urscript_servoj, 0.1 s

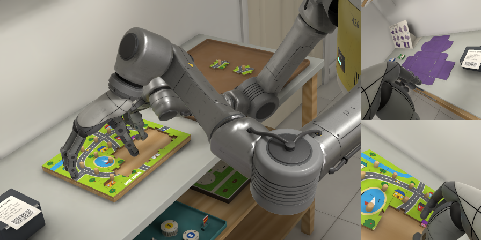R joints 29 10 -21 95 -17 -106 68, 658 -245 856, 1 -1 -100, 65 -76 2, 15, tips 16 29 123, 18 73 123, 7 47 79, -11 43 71. L joints 69 56 -52 113 54 -96 78, 694 224 1111, -1 0 -100, -97 -26 1, 104, tips 9 10 133, 25 -112 135, 6 -113 135, -11 -113 131. Torso joints 732. Base. Camera 570 1200 1764, -3 -85 -52, -99 9 -10
servoj([0.5098, 0.1804, -0.3600, 1.6589, -0.2955, -1.8504, 1.1891]) # right
rq_move(218) # right
set_thumb([0.016, 0.029, 0.123]) # right
set_index([0.018, 0.073, 0.123]) # right
set_middle([0.007, 0.047, 0.079]) # right
set_ring([-0.011, 0.043, 0.071]) # right
servoj([1.2112, 0.9847, -0.9139, 1.9679, 0.9358, -1.6760, 1.3619]) # left
rq_move(0) # left
set_thumb([0.009, 0.010, 0.133]) # left
set_index([0.025, -0.112, 0.135]) # left
set_middle([0.006, -0.113, 0.135]) # left
set_ring([-0.011, -0.113, 0.131]) # left
set_torso([0.732])
set_base([0.000, 0.000, 0.0000])

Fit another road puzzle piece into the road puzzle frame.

servoj([0.3911, 0.2706, -0.3318, 1.8519, -0.2064, -1.8166, 1.0421]) # right
set_index([0.017, 0.073, 0.123]) # right
set_middle([0.006, 0.047, 0.080]) # right
servoj([1.2113, 0.9841, -0.9151, 1.9674, 0.9343, -1.6761, 1.3619]) # left
set_base([0.000, 0.000, -0.0002])
